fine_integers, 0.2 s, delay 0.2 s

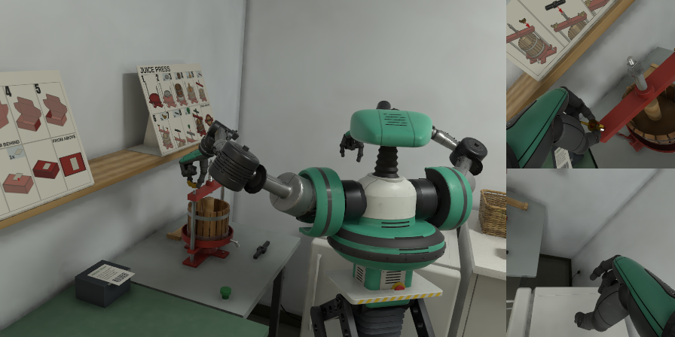R 477 -121 368, 0 0 -100, 92 39 0, 41, tips 15 8 124, 15 85 125, 7 44 74, -10 40 66, -22 39 60. L 370 497 303, 1 0 -100, -74 -67 -1, 7, tips 15 -31 124, 15 -61 126, 6 -45 63, -10 -43 56, -22 -42 51. Base. Camera -1013 700 775, 92 -27 -28, -26 -96 7
47660,-12128,36807,17394,26149,-83,4106,1484,825,12433,1515,8495,12534,669,4366,7372,-977,4033,6609,-2162,3912,5983,37017,49699,30257,-28652,12672,-133,689,1482,-3116,12404,1540,-6136,12551,623,-4474,6322,-1031,-4303,5611,-2205,-4213,5108,0,0,0

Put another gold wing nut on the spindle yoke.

47659,-12125,36806,17393,26149,-84,4057,1480,834,12434,1524,8424,12511,668,4367,7382,-986,4058,6543,-2144,3913,5993,37009,49642,29086,-28301,12509,-183,0,1475,-4242,12059,1728,-5075,12180,616,-4423,6344,-1062,-4251,5559,-2150,-4166,5108,27,-2,0
